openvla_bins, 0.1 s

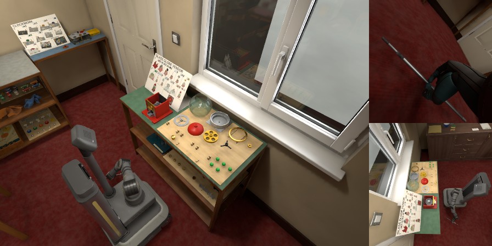R -695 518 2076, 0 66 75, -24 -73 64, 0, tips 15 30 90, 16 45 92, 6 38 54. Base. Camera 1920, 0 -68 -74

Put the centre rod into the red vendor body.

128 123 123 128 128 128 0 128 128 128 128 128 128 128 128 128 128 128 128
